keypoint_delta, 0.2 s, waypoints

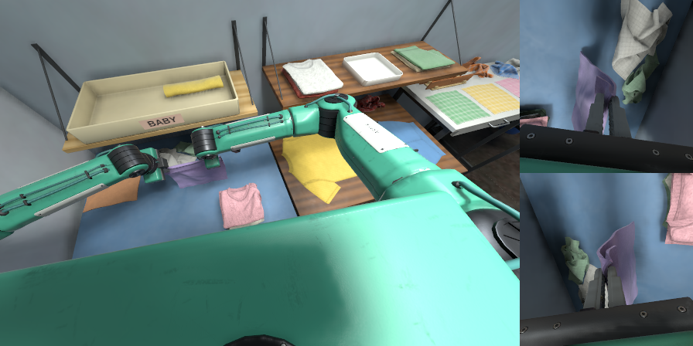R -190 580 406, -16 91 39, 24 42 -87, 5. L -369 580 353, -7 90 43, -26 -44 86, 8. Base. Camera 807, 0 87 50, 100 0 0

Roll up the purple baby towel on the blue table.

R442499477504508483501502490 L440497478505511481503504487 B500500500
